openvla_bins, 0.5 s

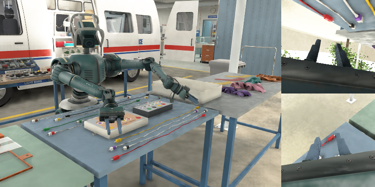R -112 162 1051, 21 71 -67, -96 2 -28, 38. L 352 47 1549, 84 54 6, 12 -29 95, 38. Base. Camera 523, 2 -97 -25

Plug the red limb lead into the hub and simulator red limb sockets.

129 139 131 134 141 129 87 125 139 130 124 114 131 87 128 128 128
